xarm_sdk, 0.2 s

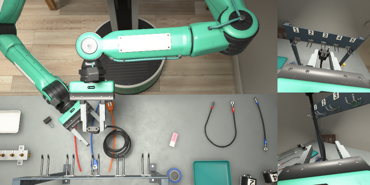R 684 -113 285, 74 66 8, 66 -75 2, 71. L 684 -88 457, 93 -6 -37, -6 -100 0, 34. Camera 777 19 1112, -26 3 -96, 7 100 1
right.set_servo_cartesian([684.0, -113.0, 284.6, 13.2, -85.1, -151.5])
right.set_gripper_position(549)
left.set_servo_cartesian([684.0, -88.4, 457.4, 179.8, -68.4, -3.3])
left.set_gripper_position(263)

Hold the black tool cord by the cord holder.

right.set_servo_cartesian([684.6, -112.8, 285.0, 13.5, -85.1, -151.8])
left.set_servo_cartesian([683.6, -88.5, 457.8, 179.9, -68.4, -3.4])
left.set_gripper_position(2)
